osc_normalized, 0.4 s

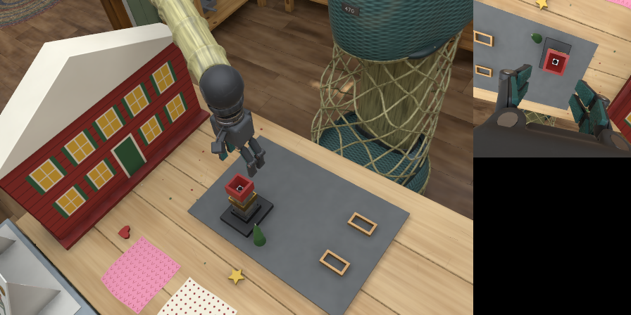R 757 111 228, 0 1 -100, 12 -99 -1, 80. Base. Camera 1079 629 992, -32 -54 -78, -72 67 -17

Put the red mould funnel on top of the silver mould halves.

[-0.062, -0.007, 0.048, 0.000, 0.000, 0.000, -0.42, 0.000, 0.000, 0.000]
